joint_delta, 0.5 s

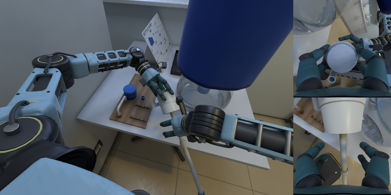R joints 89 14 -99 113 -119 65 -36, 400 106 854, 33 36 -87, 79 -61 4, 83, tips 19 -50 132, 19 50 131, -19 50 131, -19 -50 131. L joints 75 61 -88 80 -27 80 -121, 465 191 908, -23 -89 -39, -46 -26 85, 51, tips 19 33 130, 19 -35 131, -19 -38 131, -19 37 131. Torso joints 613. Base. Head 35 48. Camera 118 47 1311, 55 38 -74, 57 -82 0

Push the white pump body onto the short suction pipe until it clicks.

R515431537385564502438501t500499500i500501501m500500500r500499500 L499500500499502501500485t499468489i500550476m500553476r500448476 B500500500
